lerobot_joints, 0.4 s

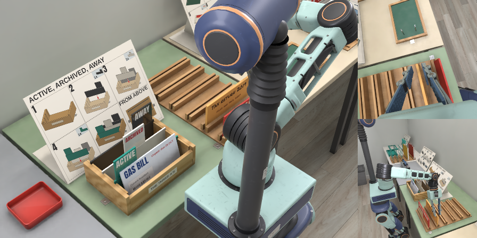R joints -83 -61 -103 116 -92 73 -72, 352 -403 137, 0 -40 -92, -100 -1 0, 30. Torso joints 385. Base. Camera -480 765 1237, 52 -52 -68, -71 -70 0
{"j1.pos": -83.0, "j2.pos": -61.3, "j3.pos": -103.3, "j4.pos": 115.6, "j5.pos": -92.0, "j6.pos": 73.2, "j7.pos": -71.7, "grip.pos": 22, "t1.pos": 385.2, "forward.pos": 0.0, "left.pos": 0.0, "turn_left.pos": 0.0}

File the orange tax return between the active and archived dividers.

{"j1.pos": -83.9, "j2.pos": -62.8, "j3.pos": -105.7, "j4.pos": 116.0, "j5.pos": -94.5, "j6.pos": 72.0, "j7.pos": -70.0, "grip.pos": 22, "t1.pos": 385.2, "forward.pos": -0.1, "left.pos": -0.1, "turn_left.pos": 0.0}
